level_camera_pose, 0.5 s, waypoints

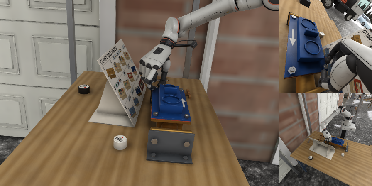R 95 408 989, -3 100 -4, -63 -5 -77, 13, tips 25 42 155, 24 91 157, 9 61 105, -14 57 94, -31 56 85. Base. Camera 516, 2 40 92, 100 -6 0
R524602497497600496437495423013t500500500i500500500m500500500r500500500l500500500 B500500500

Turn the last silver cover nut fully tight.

R524602497495600495437493423012m500501500r500501499
